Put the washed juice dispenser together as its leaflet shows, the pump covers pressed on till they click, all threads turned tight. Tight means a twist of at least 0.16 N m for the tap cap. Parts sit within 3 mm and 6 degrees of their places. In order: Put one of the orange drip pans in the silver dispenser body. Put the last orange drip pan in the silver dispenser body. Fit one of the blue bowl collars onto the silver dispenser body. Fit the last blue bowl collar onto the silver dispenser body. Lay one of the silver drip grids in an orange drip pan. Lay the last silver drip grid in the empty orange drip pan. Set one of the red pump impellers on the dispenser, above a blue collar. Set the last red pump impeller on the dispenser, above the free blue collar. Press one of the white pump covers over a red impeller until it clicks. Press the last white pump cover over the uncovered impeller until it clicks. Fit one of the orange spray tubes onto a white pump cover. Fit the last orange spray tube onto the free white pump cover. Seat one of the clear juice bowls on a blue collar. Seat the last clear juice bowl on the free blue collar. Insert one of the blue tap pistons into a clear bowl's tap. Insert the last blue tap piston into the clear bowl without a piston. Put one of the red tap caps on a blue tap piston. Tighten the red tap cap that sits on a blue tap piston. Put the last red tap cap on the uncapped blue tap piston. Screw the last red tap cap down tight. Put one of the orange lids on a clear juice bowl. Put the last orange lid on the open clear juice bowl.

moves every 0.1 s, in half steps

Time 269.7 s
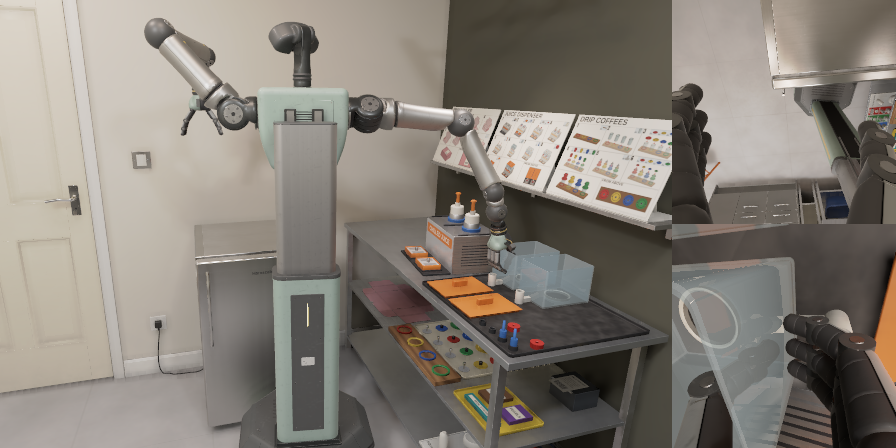C515 R668661681524597507408525471004t500487645i523509647m500509647r477509647e617525693 L363540745500600500599500512126t500576645i523426647m500426647r477426647e355453670

Rt500504500i500495500m500495500r500495500
Rt500501500i500499500m500499500r500499500
Rt500510495i500494497m500495497r500495497
Rt500520489i500489494m500489494r500489494
Rt500527483i500485492m500485492r500485492
Rt500526484
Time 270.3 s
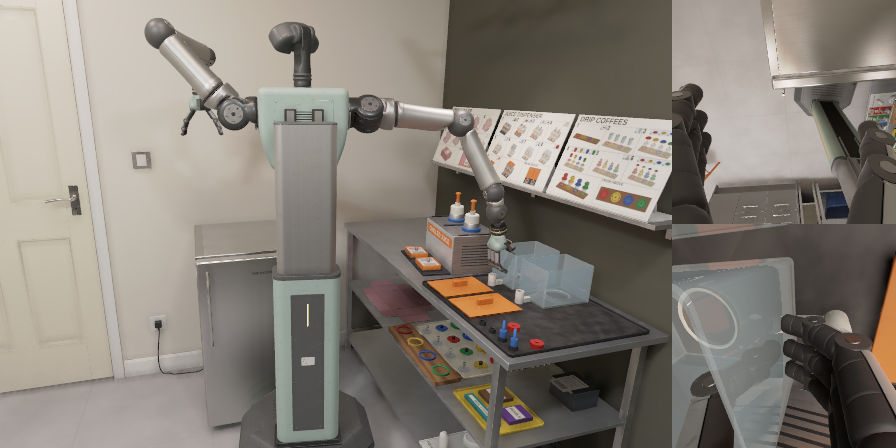C515 R668661681524597507407525471000t500490644i523506646m500506646r477506646e617525692 L364540745500600500599500512126t500576645i523426647m500426647r477426647e355453670

R499496498502500499500
Ri500486493
hold
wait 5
R499480498
R499466498
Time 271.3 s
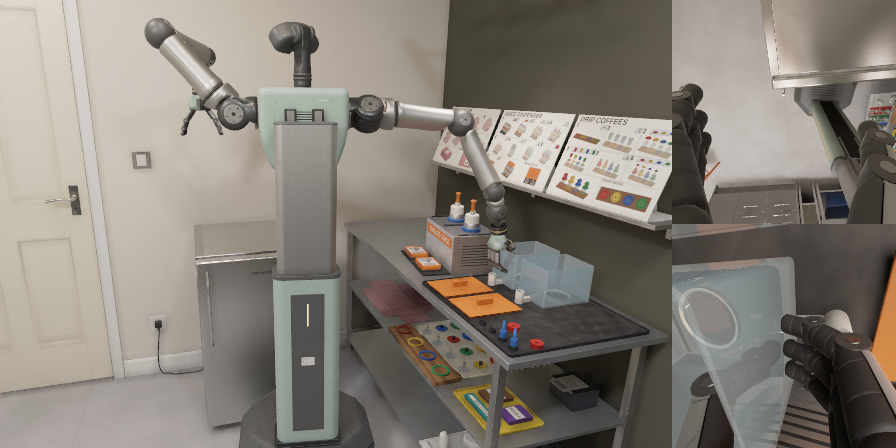C515 R668660681524597508407525471000t500490644i523506646m500506646r477506646e617524693 L364540745500600500599500512126t500576645i523426647m500426647r477426647e355453669

R492456496
R484450492
R463440486
R440434479
R426430474
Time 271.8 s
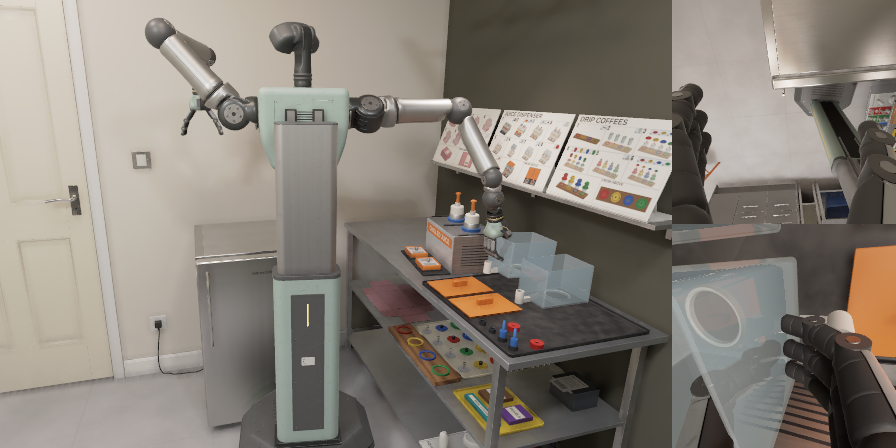C515 R661647679523597507407524471000t500490644i523506646m500506646r477506646e616513703 L364540745499600500599501512126t500576645i523426647m500426647r477426647e355453669

R422428475
R422430475e485454535
R423432474e486458527
R422434473
R422434473
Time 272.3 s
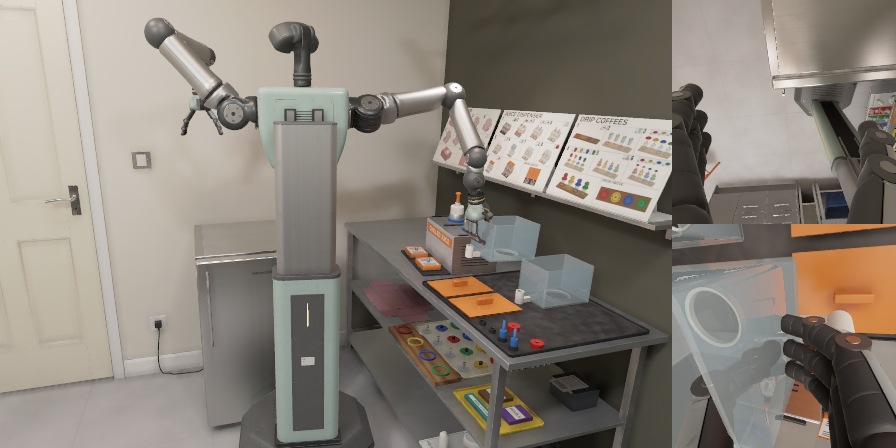C515 R639628672523597507407524471000t500490644i523506646m500506646r477506646e611500713 L364540745500600500599501512126t500576645i523426647m500426647r477426647e355453669

R420434474
R420434474
R418436473
R419438472
R426444474e502488486
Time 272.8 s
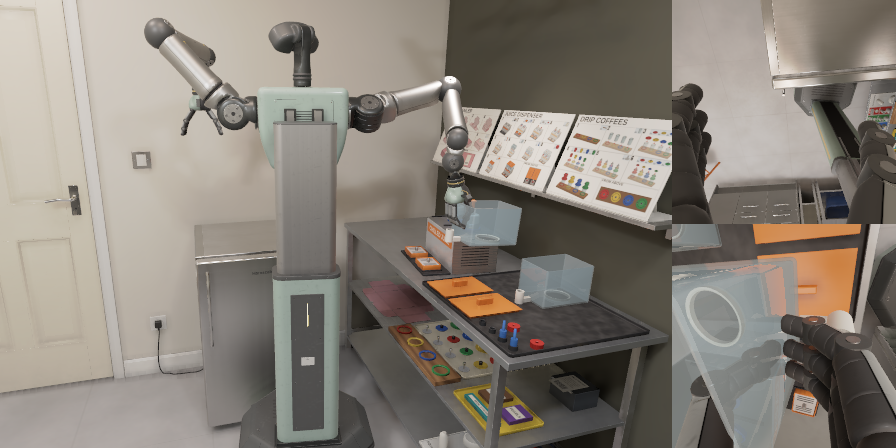C515 R618611666523597507407524471000t500490644i523506646m500506646r477506646e609495717 L363540745500600500599501512126t500576645i523426647m500426647r477426647e355453670

R434450478e504490479
R452464485e505498481
R468476489e505498483
R483486495e502496486
R495494497
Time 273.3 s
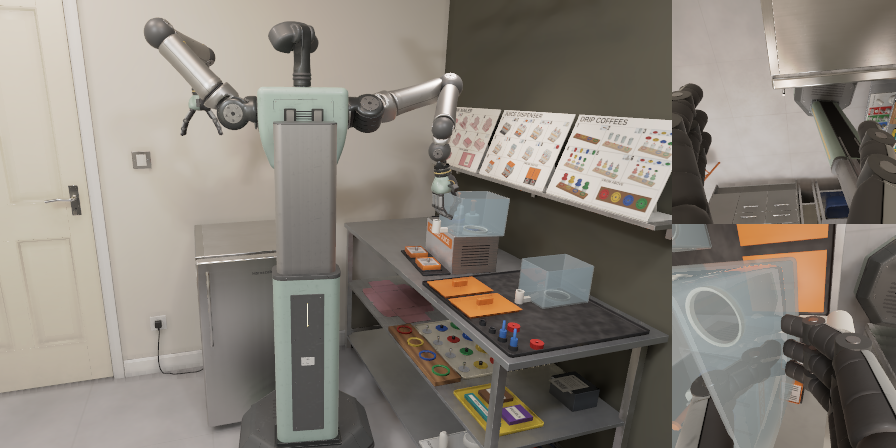C515 R606603662523597507407524471000t500490644i523506646m500506646r477506646e609492713 L363540745500600500599500512126t500576645i523426647m500426647r477426647e355453670

R500496497500502497500
hold
R498498497502500496500
hold
hold
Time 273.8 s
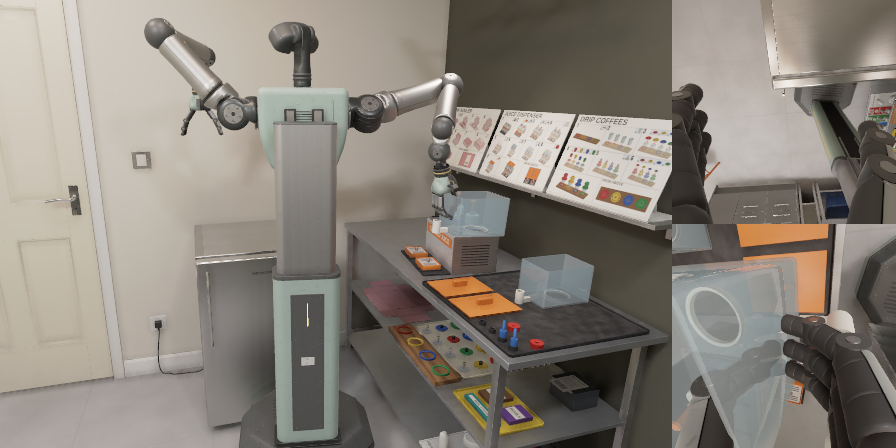C515 R606603662523597507407524471000t500490644i523506646m500506646r477506646e609493713 L363540745500600500599500512126t500576645i523426647m500426647r477426647e355453670

R499496498
hold
R499498498502500496500
hold
R499498498
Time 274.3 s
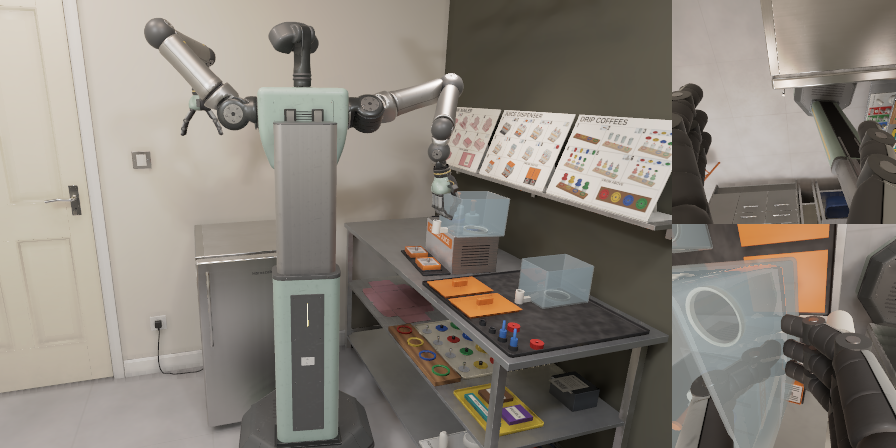C515 R606604662524597507407525471000t500490644i523506646m500506646r477506646e610493713 L363540745500600500599500512126t500576645i523426647m500426647r477426647e355453670

hold
hold
hold
B499501503
B495503511
B489506523
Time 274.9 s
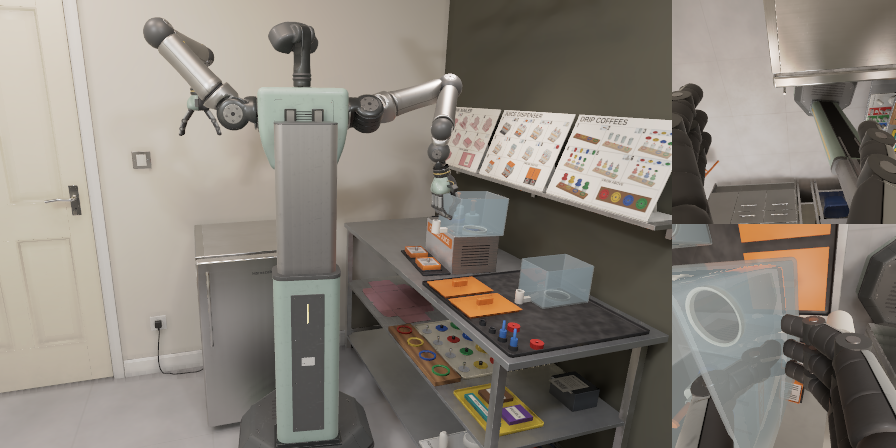C515 R606604664523597508408525469000t500490644i523506646m500506646r477506646e608493713 L361540742499600499599501514126t500576645i523426647m500426647r477426647e354453667

B483509535
B478512546
B473515555
B469517562
B466518570
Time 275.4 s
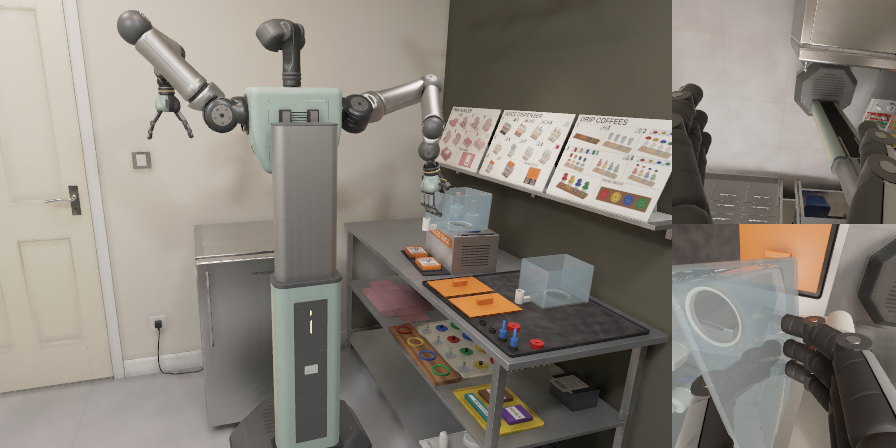C515 R597604674521597513416525452000t500490644i523506646m500506646r477506646e592493723 L342540701500600500594500534126t500576645i523426647m500426647r477426647e350453630

B465518573
B463519577
B464518575
B464518575
B466517570
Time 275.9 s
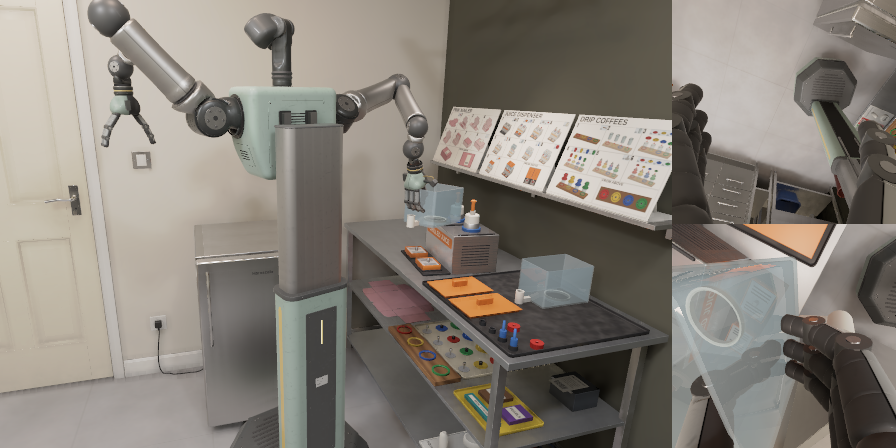C515 R583604686517597518432525432000t500490644i523506646m500506646r477506646e563493732 L330540646500600500582500557126t500576645i523426647m500426647r477426647e357453575

B469516564
B473515558
B478513548
B483510536
B488507526
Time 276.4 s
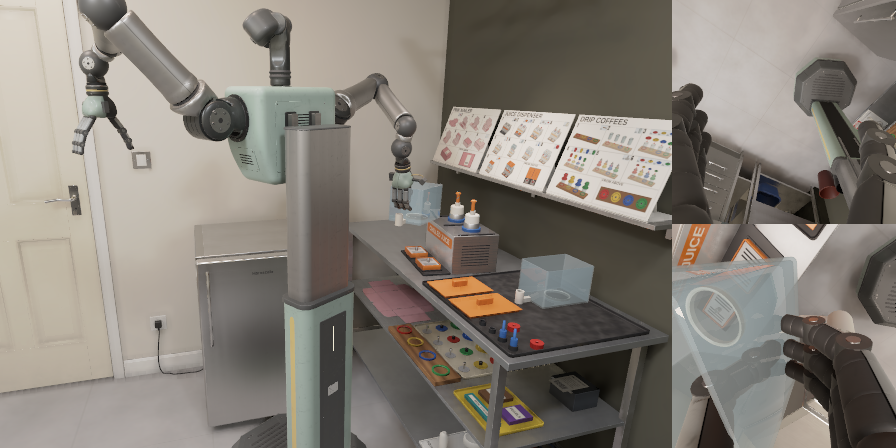C515 R570603692513597521447525419000t500490644i523506646m500506646r477506646e542493734 L331540600500600500568500573126t500576645i523426647m500426647r477426647e371453539

B494503512
hold
hold
hold
hold
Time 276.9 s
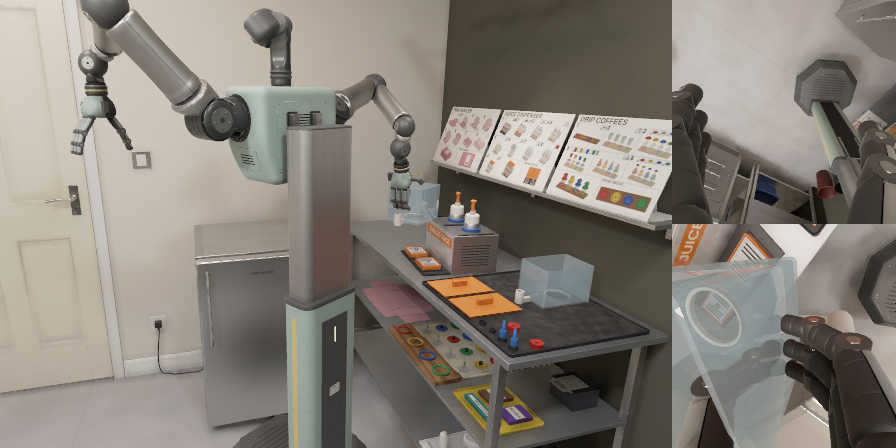C515 R570604693513597521448525418000t500490644i523506646m500506646r477506646e539493734 L331540599500600499568501574126t500576645i523426647m500426647r477426647e373453535

hold
hold
hold
hold
hold
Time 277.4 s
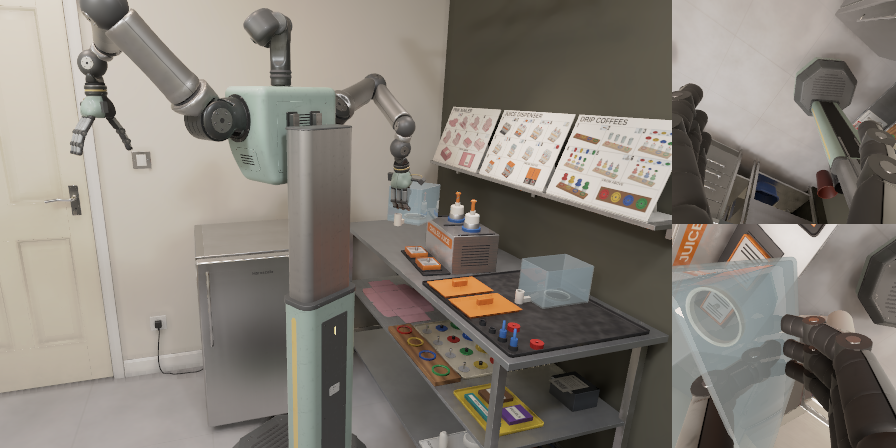C515 R570604693513597521448525418000t500490644i523506646m500506646r477506646e539493734 L331540598500600500568500574126t500576645i523426647m500426647r477426647e373453535

R508492514503504498500
R516484530503512498500
R530472550503520498500
R539460566503528498500
R544450572503532498500
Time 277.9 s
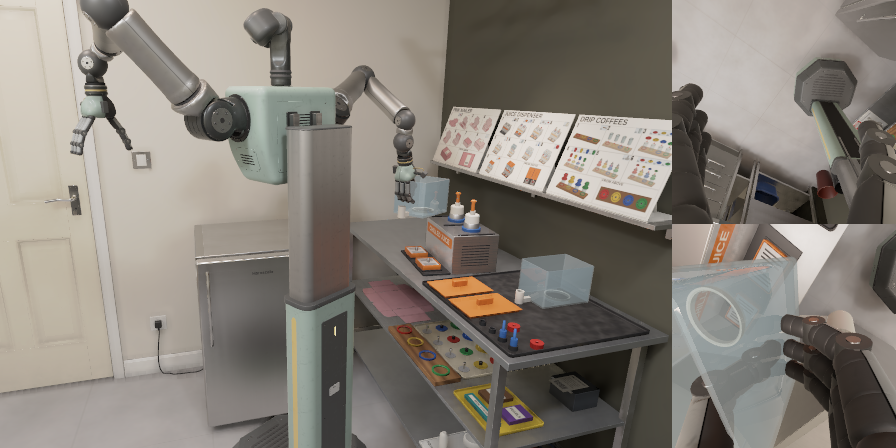C515 R576599704517597519437526426000t500490644i523506646m500506646r477506646e528485736 L331540598500600499568500574126t500576645i523426647m500426647r477426647e373453535

R547448575504534499500
R550448575503534498500
R551452574505534496500e448482505
R551454577503534495500
R550460575502534496500
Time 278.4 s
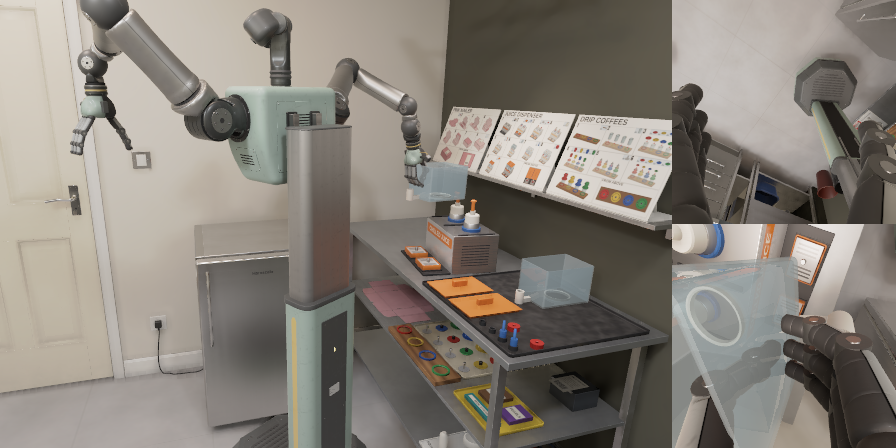C515 R589586725523596514417527450000t500490644i523506646m500506646r477506646e514478738 L331540598500600499568500574126t500576645i523426647m500426647r477426647e374453535

R552466581503534495500
R552472581503534495500e502500499
R553480583503532495500e514510502
R553488583503532495500e526512500
R550498575502522496500e536516500
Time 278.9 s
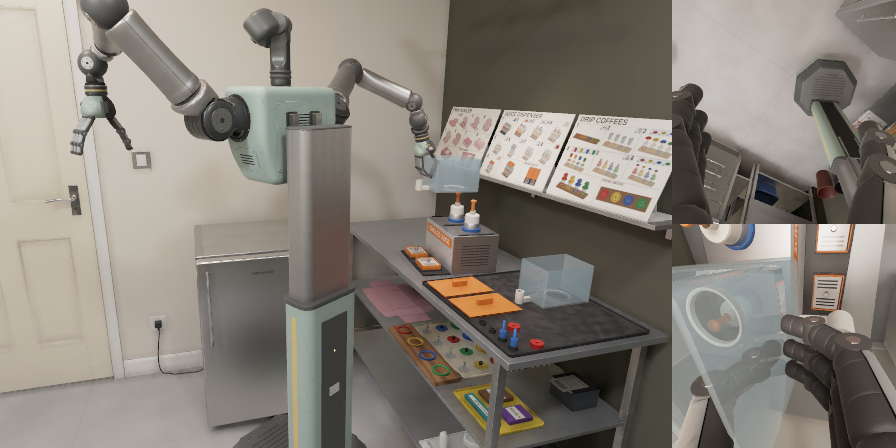C515 R605581751528596507406528480000t500490644i523506646m500506646r477506646e516479737 L331540599500600499568500574126t500576645i523426647m500426647r477426647e374453535

R543502568502512496500e538520500
R530504545e528518500
R518500526e517514502
R507496512
hold
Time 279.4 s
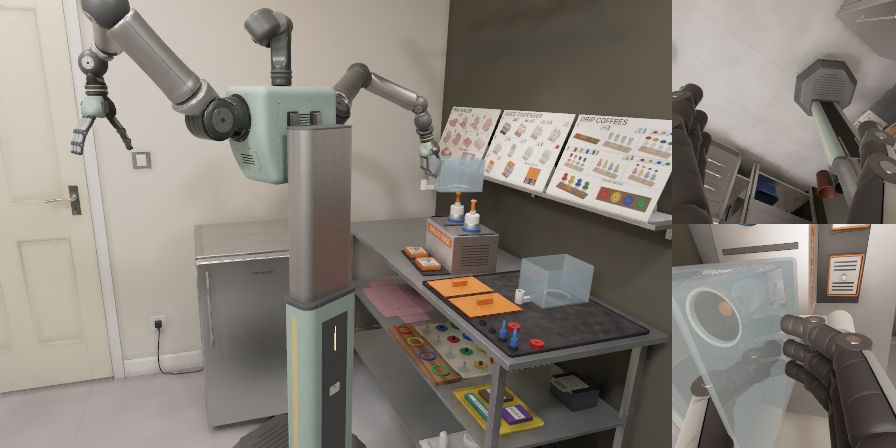C515 R611583761528596506406529483000t500490644i523506646m500506646r477506646e523482737 L331540599500600499568500574126t500576645i523426647m500426647r477426647e373453535

hold
hold
hold
hold
R501494494
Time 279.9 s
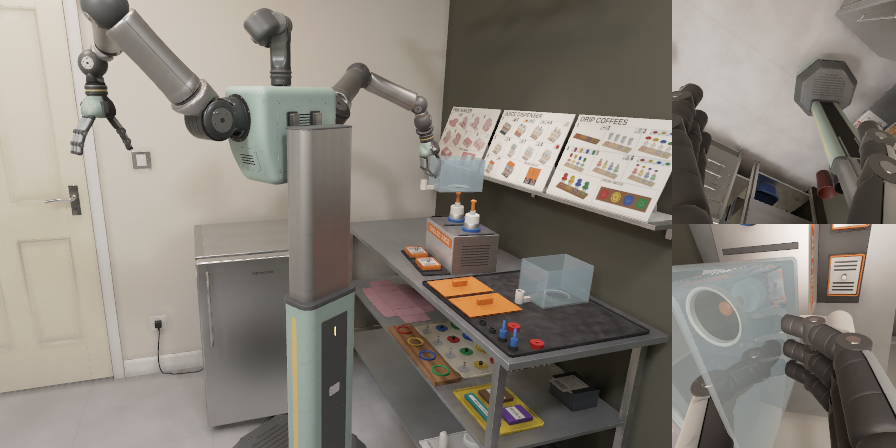C515 R611583761528596506406529483000t500490644i523506646m500506646r477506646e523483737 L331540599500600499568500574126t500576645i523426647m500426647r477426647e373453535

R502494493
hold
hold
hold
R498512494501502494500
R495530491
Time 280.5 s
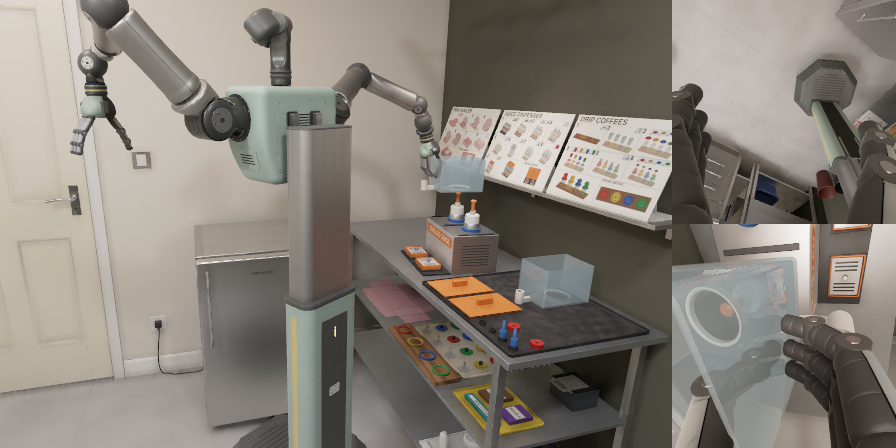C515 R611584761529595506406530484000t500490644i523506646m500506646r477506646e523483737 L331540598500600499568500574126t500576645i523426647m500426647r477426647e373453535

R494546489501502494500
R498554494
R499558496e520522502
R499558496e524520499
R498556497e521524501
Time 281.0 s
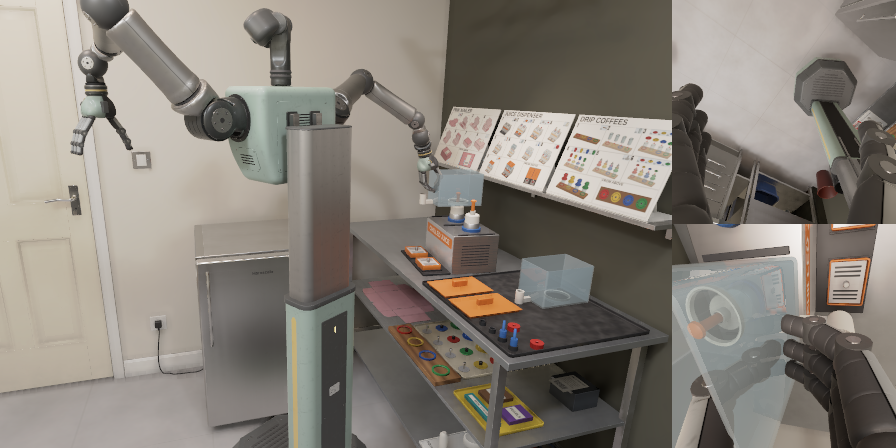C515 R610600760530595506406530485000t500490644i523506646m500506646r477506646e528489738 L331540599500600499568500574126t500576645i523426647m500426647r477426647e374453535

R499554496e518530504
R499544496i500485493r500487495
R499528498
R499512498
R499500496
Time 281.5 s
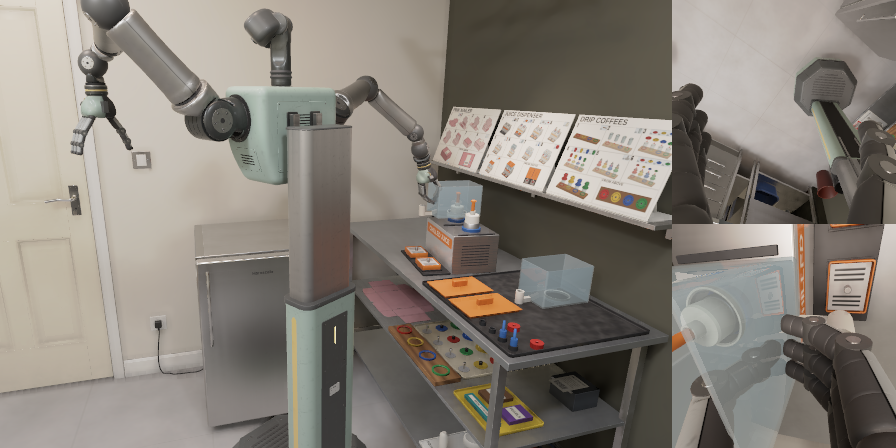C515 R610612760530595506406531485000t500490644i523506646m500506646r477506646e532495738 L331540599500600499568500574126t500576645i523426647m500426647r477426647e374453535

hold
hold
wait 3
R499494498
hold
hold
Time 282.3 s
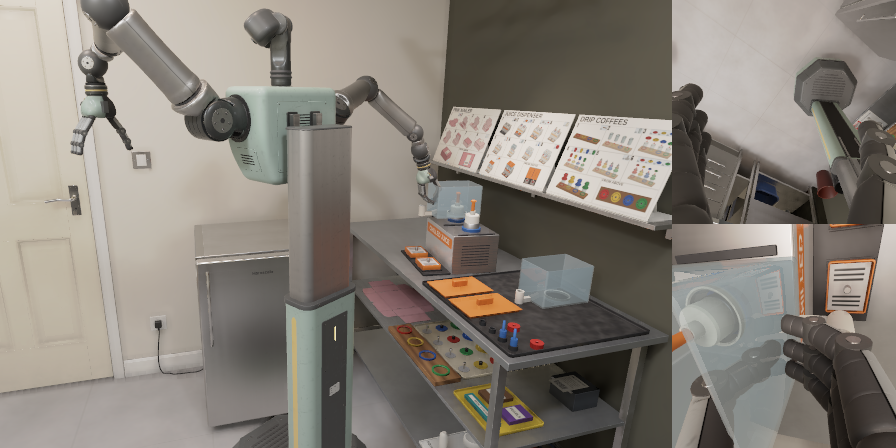C515 R610612760530595506406531485000t500490644i523506646m500506646r477506646e532495738 L331540599500600499568500574126t500576645i523426647m500426647r477426647e374453535

R499494496
hold
R500496497
R500502497502498496500
R501506494
R501506494m500487494r500486493
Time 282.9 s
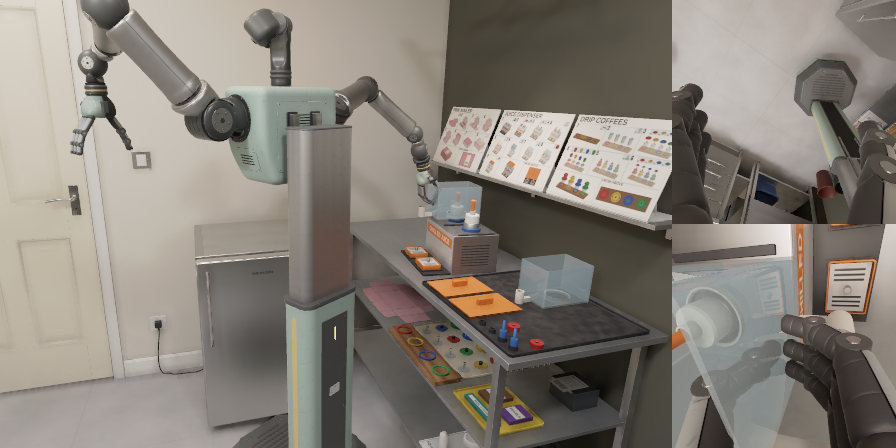C515 R610613760530595506406531484000t500490644i523506646m500506646r477506646e532495738 L331540599500600499568500574126t500576645i523426647m500426647r477426647e374453535

R502504496
R500506497
R500506497
R499506498
R499506496
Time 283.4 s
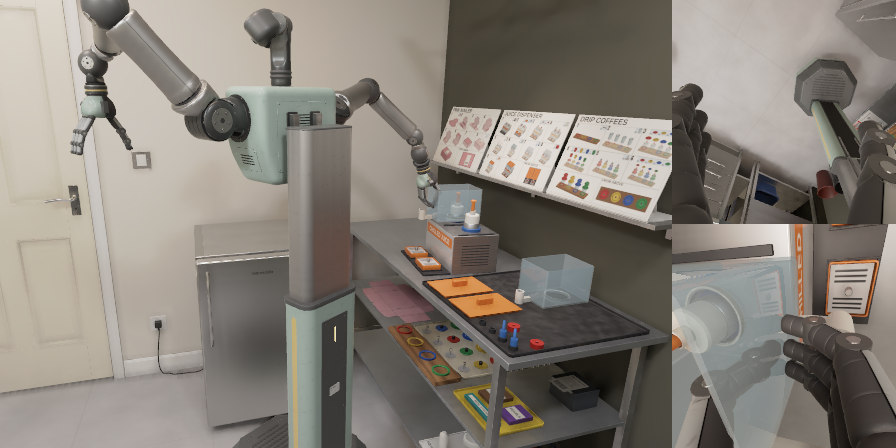C515 R610616760531595506406531484000t500490644i523506646m500506646r477506646e533497738 L331540599500600499568500574126t500576645i523426647m500426647r477426647e374453535

R499506496
R500504497
R500504497
R500506497e510502497
R500506497e513500494
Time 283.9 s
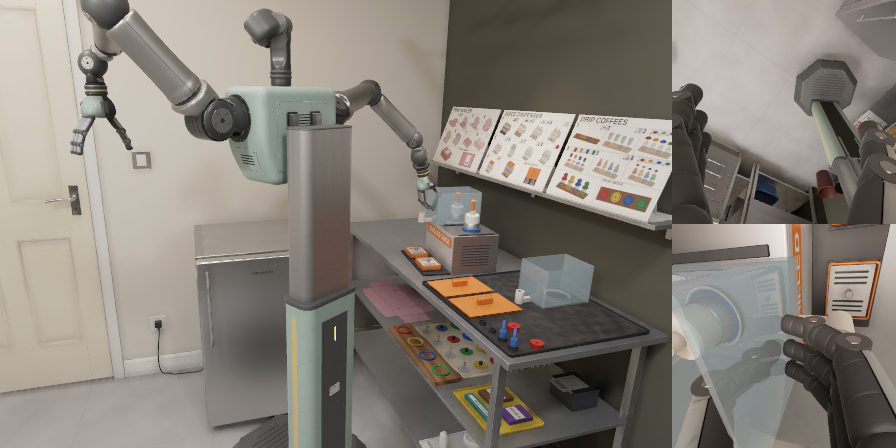C515 R610620760531595506406531484000t500490644i523506646m500506646r477506646e535498737 L331540599500600499568500574126t500576645i523426647m500426647r477426647e374453535

R499506496
R499510496
R500496497
R500496497
hold
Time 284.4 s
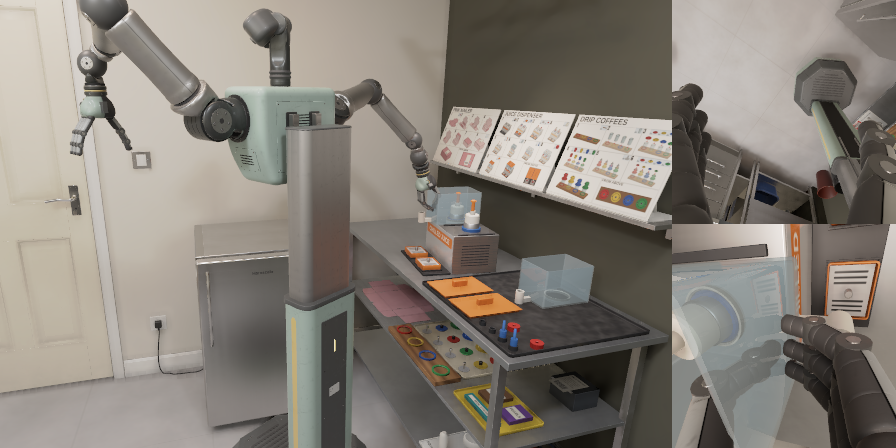C515 R610620760531595506406531484000t500490644i523506646m500506646r477506646e536498737 L331540598500600499568500574126t500576645i523426647m500426647r477426647e374453535

hold
hold
hold
Rt500525485i500486493r500487494
R499500496500500500500t500513494i500493497m500494497r500494497
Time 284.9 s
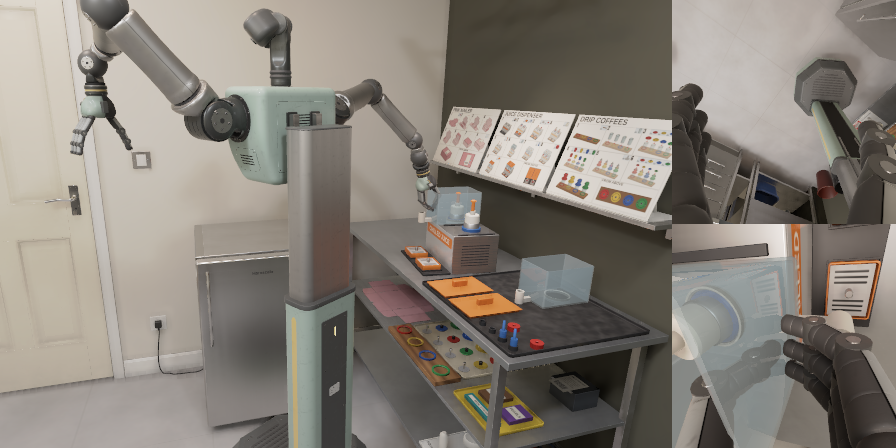C515 R610620760531595506406531484000t500490644i523506646m500506646r477506646e536498737 L331540598500600499568500574126t500576645i523426647m500426647r477426647e374453535

Rt500499500i500499500m500500501r500499500
Ri500501500m500501500r500501500
Ri500501500m500501500r500501500
Rt500500499i500501500m500501500r500501500
Rt500500499i500502500m500502500r500502500
Rt500495500i500507500m500507500r500507500
Rt500490500i500513500m500513500r500514500
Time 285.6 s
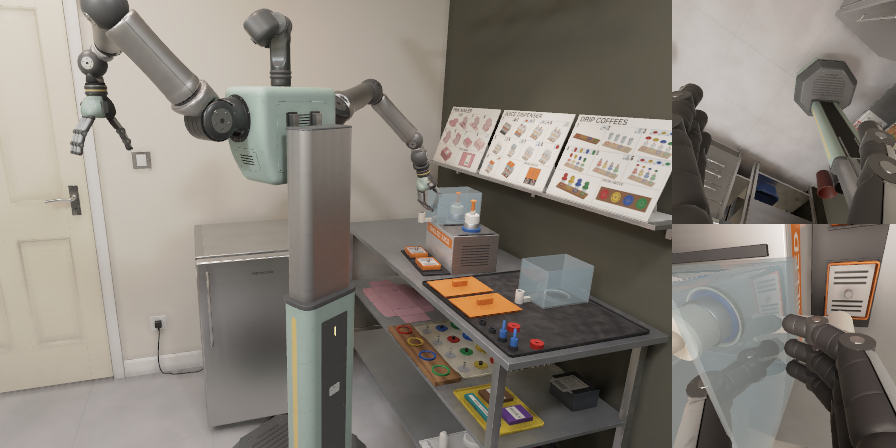C515 R610620760530595506406531484005t500486644i523509646m500509646r477509646e536498737 L331540598500600499568500574126t500576645i523426647m500426647r477426647e374453535

Rt500487500r500512500
Rt500488500i500508500m500508500
Rt500490500r500503500
Rm500501500
Rt500500501
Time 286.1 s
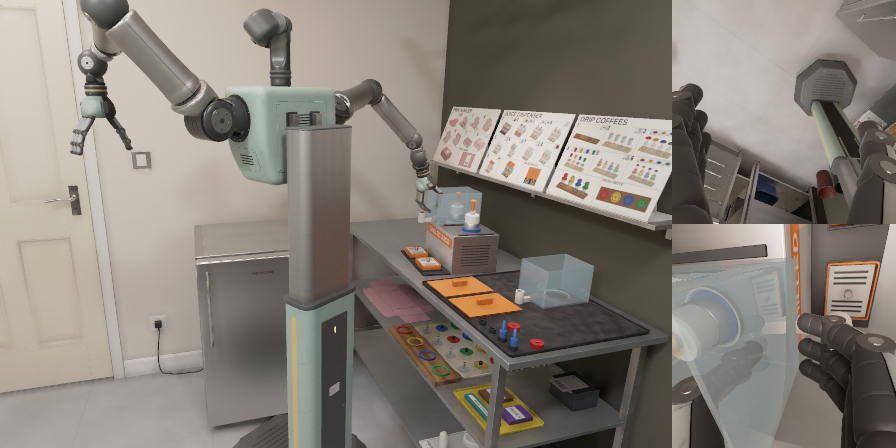C515 R610620760531595506406531484031t500472644i523520646m500520646r477520646e536498737 L331540598500600499568500574126t500576645i523426647m500426647r477426647e374453535

Rt500504500
Rt500506500
Rt500506500
hold
hold
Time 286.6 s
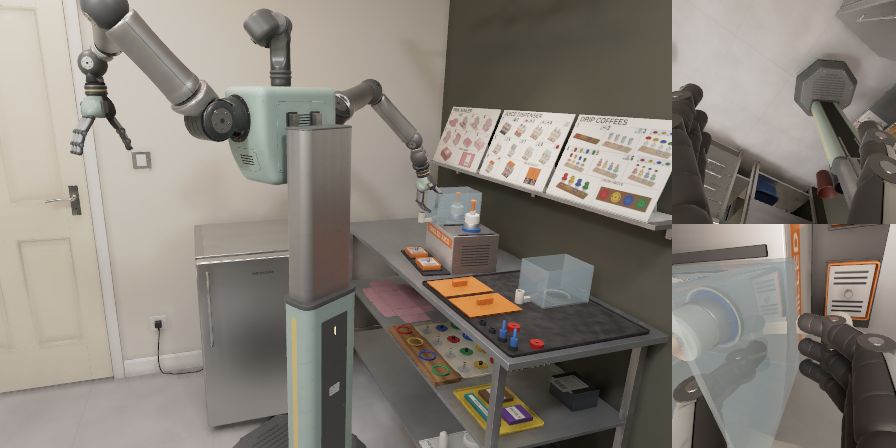C515 R610620760531595506406531484026t500477645i523520646m500520646r477520646e536498737 L331540598500600499568500574126t500576645i523426647m500426647r477426647e374453535

R500488497t500502500
R500472497
R500460497
R500452497
R500448497
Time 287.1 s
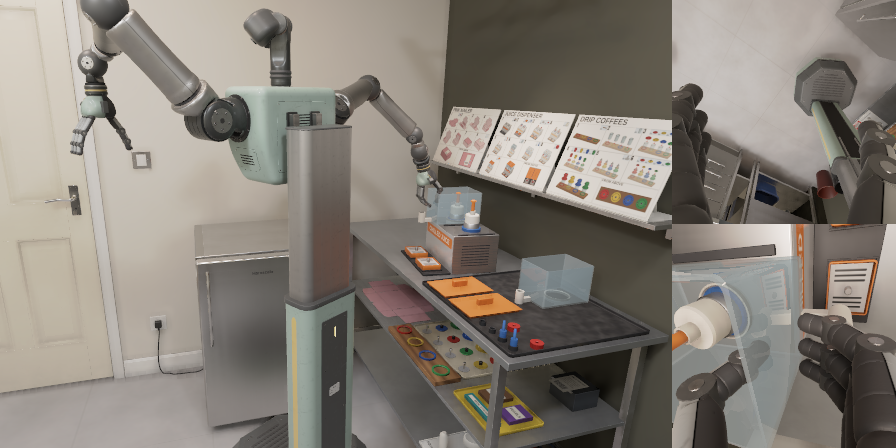C515 R610613760531595506406531484024t500478645i523520646m500520646r477520646e533493737 L331540598500600499568500574126t500576645i523426647m500426647r477426647e374453535

R500444497
R502442496
R500436497e476470499
R500430497
R500424497
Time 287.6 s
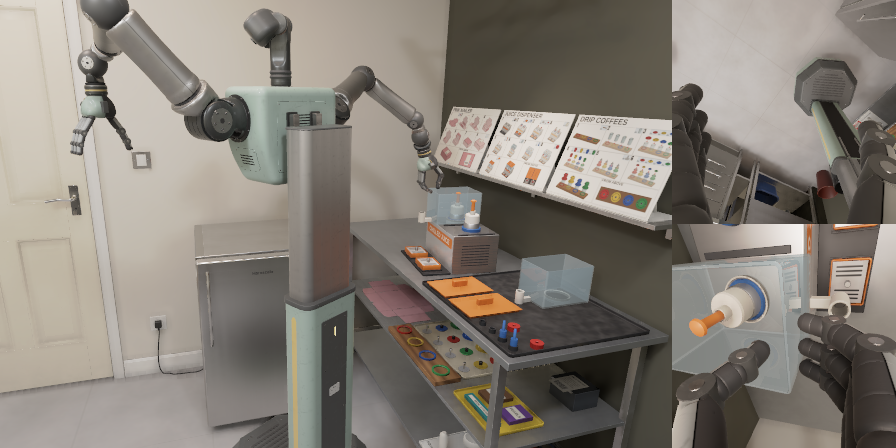C515 R610596760531595506406531484024t500479645i523520646m500520646r477520646e527484736 L331540598500600499568500574126t500576645i523426647m500426647r477426647e374453535

R500428497
R500446497
R502470496
R502488499
R500498497
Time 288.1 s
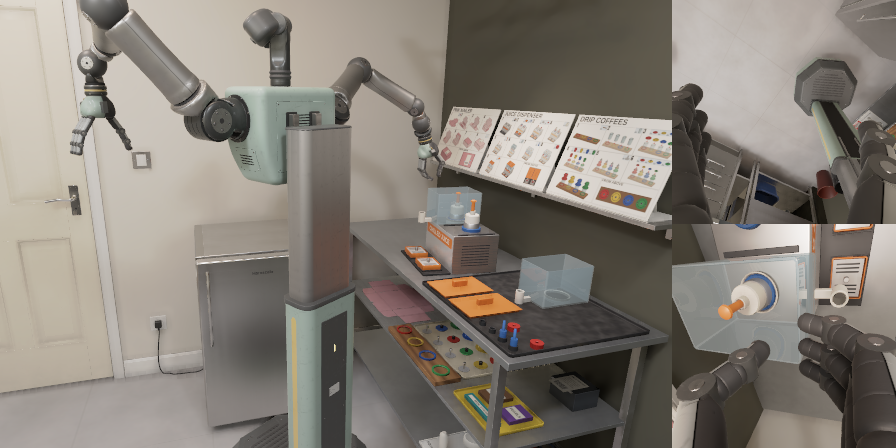C515 R610584760531595506406531484024t500479645i523520646m500520646r477520646e525478734 L331540598500600499568500574126t500576645i523426647m500426647r477426647e374453535

hold
hold
hold
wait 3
B500500499
B500500491
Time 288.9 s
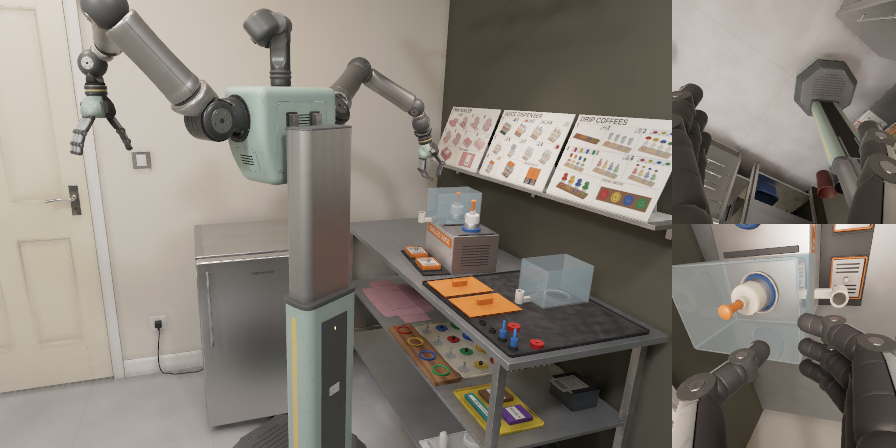C515 R610584760531595506406531484024t500479645i523520646m500520646r477520646e525478734 L331540598500600499568500574126t500576645i523426647m500426647r477426647e374453535

B500500478
B500500464
B500500452
B500500441
B500500432
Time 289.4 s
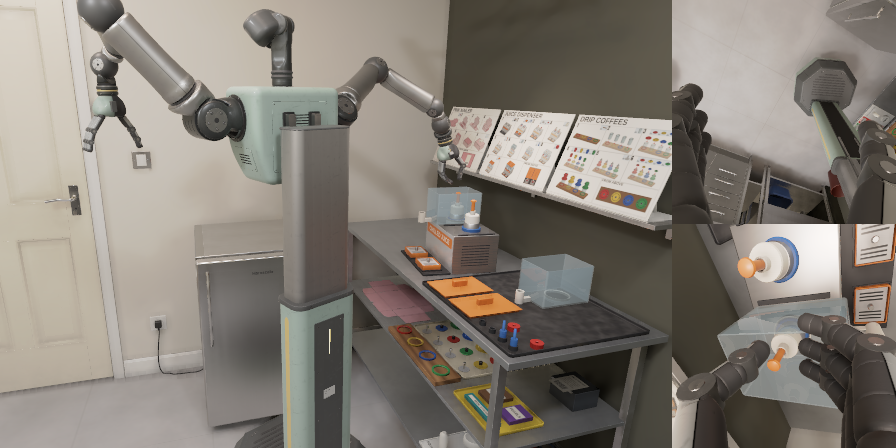C515 R631584737531595501405531498024t500479645i523520646m500520646r477520646e543478725 L331540619500600500578500563126t500576645i523426647m500426647r477426647e364453550

B500500429
B500500428
R499498496 B500500429
B500500434
B500500442
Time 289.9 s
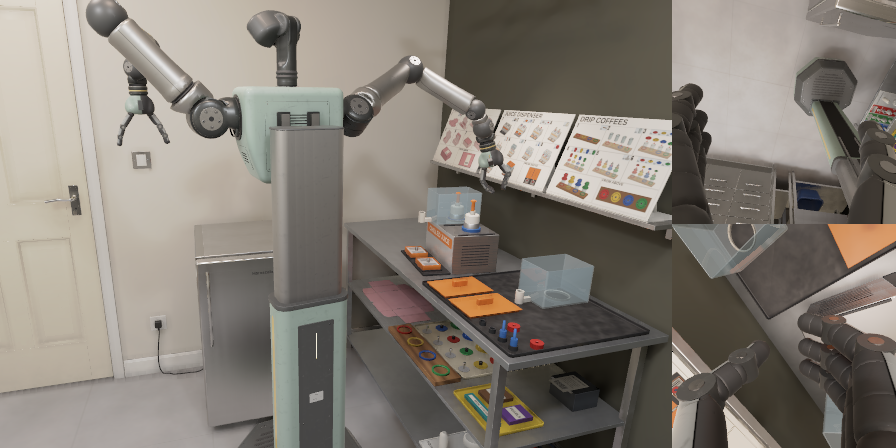C515 R659585695531595494407531521024t500479645i523520646m500520646r477520646e572478701 L339540653500600499591501542126t500576645i523426647m500426647r477426647e353453581

B500500453
B500500466
B500500480
hold
hold
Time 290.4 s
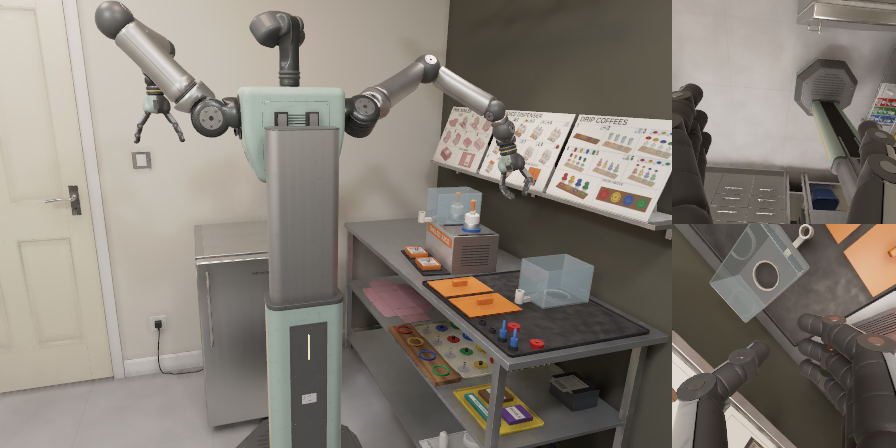C515 R669585669530595490411531533024t500479645i523520646m500520646r477520646e582478689 L347540670500600499596501530126t500576645i523426647m500426647r477426647e351453594

hold
hold
hold
R504514492500494500500
R507534487500486503500
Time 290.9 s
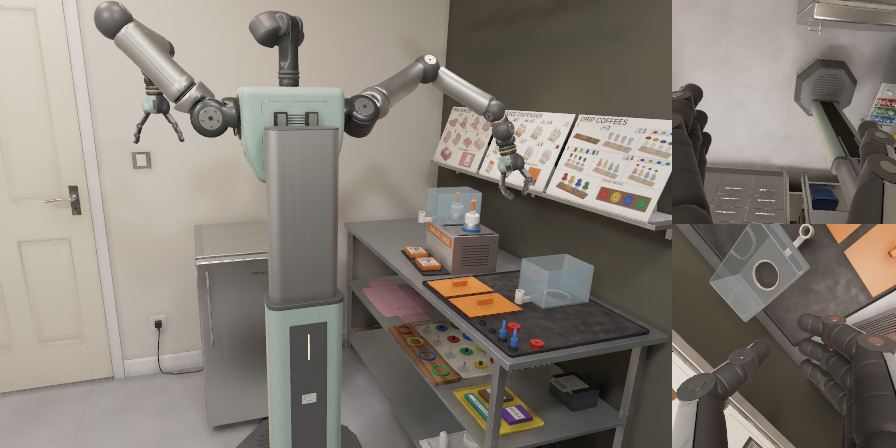C515 R669585669530595490411531533024t500479645i523520646m500520646r477520646e583479689 L346540670500600500595500530126t500576645i523426647m500426647r477426647e351453594

R506558475501478504500
R503576462501472504500
R506586452501468504500
R510586451501466504500
R514584450500466503500e545574464
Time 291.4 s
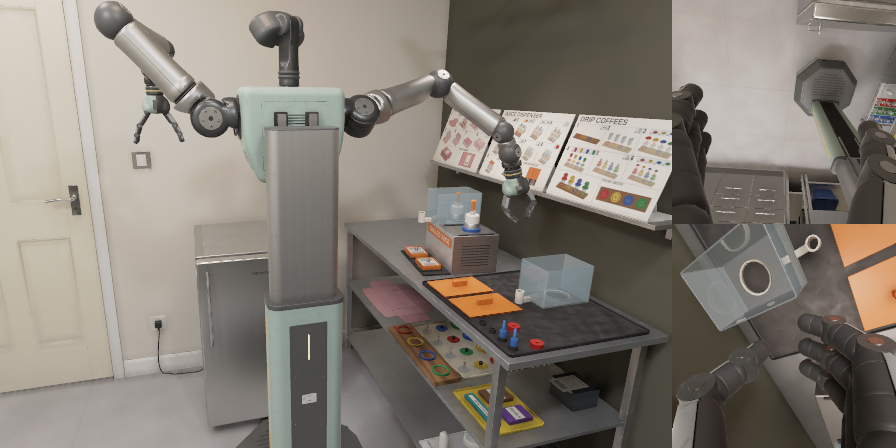C515 R671604661527596497404527510024t500479645i523520646m500520646r477520646e594492682 L347540670500600500595500530126t500576645i523426647m500426647r477426647e351453594

R519584449501464502500
R521584450501464502500
R523580451501466502500
R524574450501472502500
R522562457502478499500
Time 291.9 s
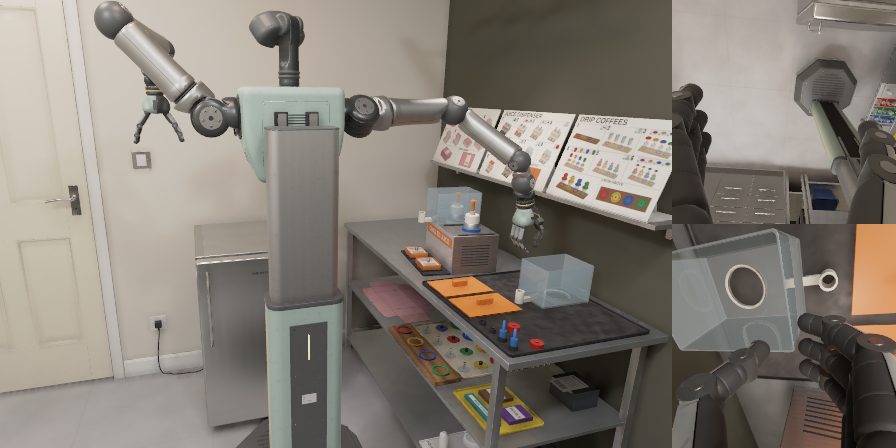C515 R678629647523597506406524476024t500479645i523520646m500520646r477520646e605515667 L347540670500600500595500530126t500576645i523426647m500426647r477426647e351453594

R516546469
R509528480
R504512489
hold
hold
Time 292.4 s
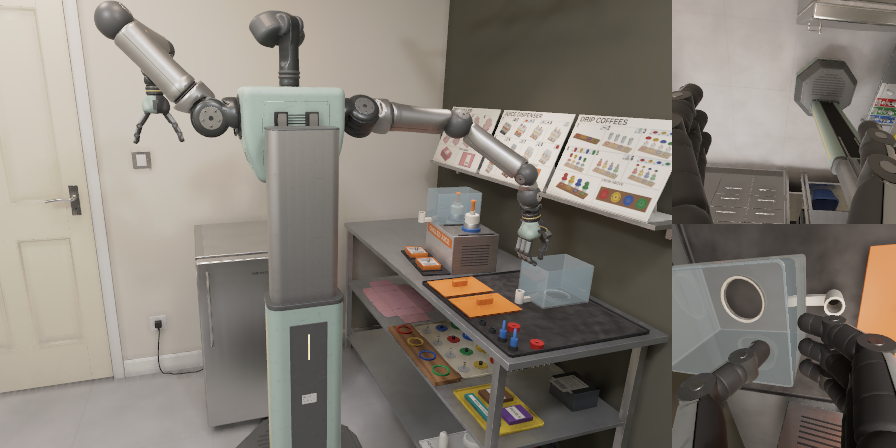C515 R680637642524597507407525472024t500479645i523520646m500520646r477520646e607523660 L346540670500600500595500530126t500576645i523426647m500426647r477426647e351453594

hold
R499498498500498500500
R499498498
R499506498
R498520497
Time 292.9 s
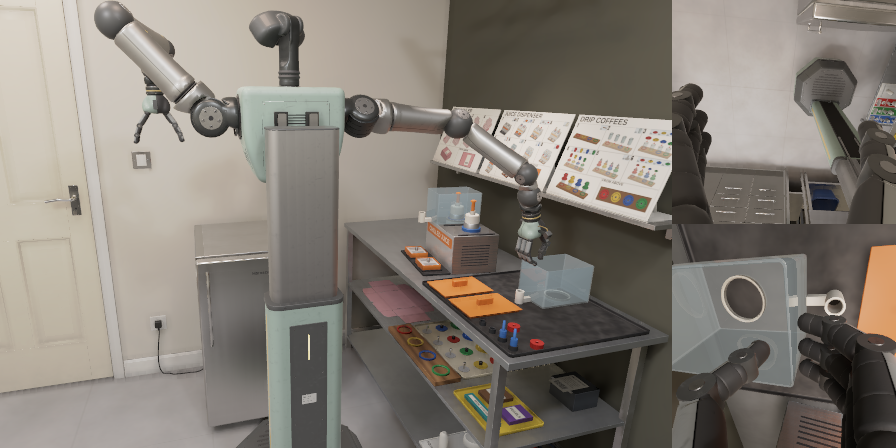C515 R680637642524597507408525471024t500479645i523520646m500520646r477520646e607524660 L347540670500600500595500530126t500576645i523426647m500426647r477426647e351453594

R496534495
R498544497
R499548498
R499548496
R498544497
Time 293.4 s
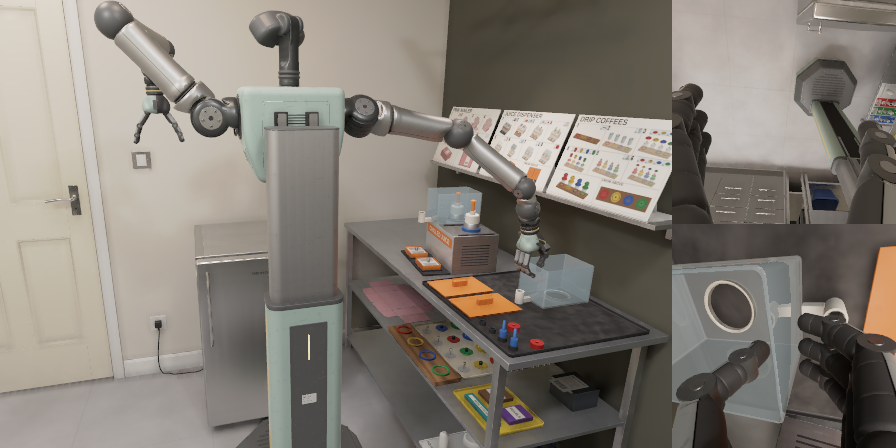C515 R680650642524597507408525471024t500479645i523520646m500520646r477520646e607533654 L347540670500600500595500530126t500576645i523426647m500426647r477426647e351453594

R499540498
R499536498
R497528500
R499522498
R498520497
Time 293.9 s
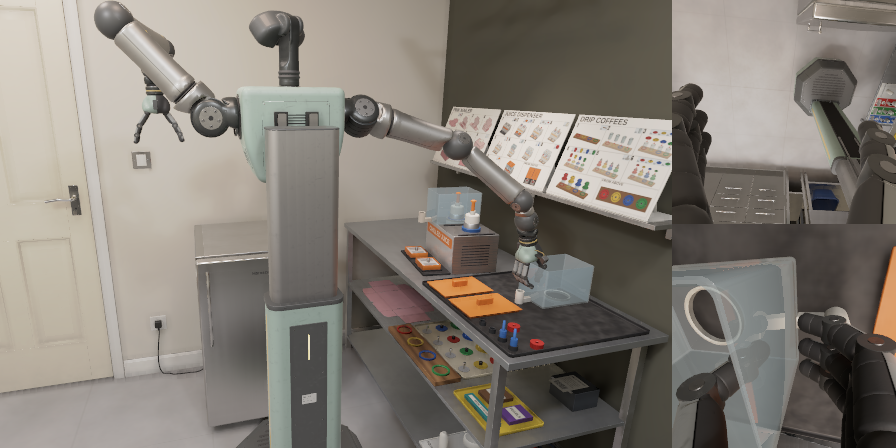C515 R680659642524597507408525471024t500479645i523520646m500520646r477520646e605541649 L347540670500600500595500530126t500576645i523426647m500426647r477426647e351453594

R498514497
hold
hold
R499498498
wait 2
Rt500503500i500498500m500497500r500497500
Rt500504500i500496500m500496500r500496500
Rt500504500
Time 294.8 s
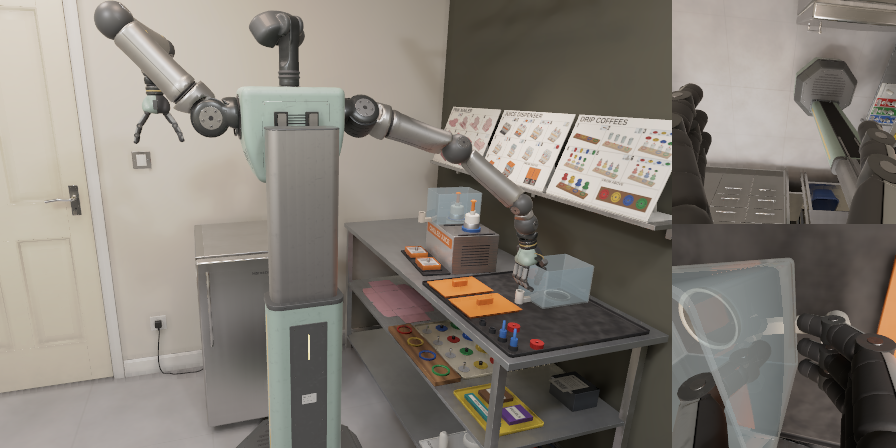C515 R680661642524597507408525471020t500480645i523519646m500518646r477518646e605544648 L347540670500600500595500530126t500576645i523426647m500426647r477426647e351453594

Rt500504500i500496500m500496500r500496500
Rt500504500i500496500m500496500r500496500
Rt500504500i500496500m500496500r500496500
Rt500504500i500496500m500496500r500496500
Rt500504500i500496500m500496500r500496500
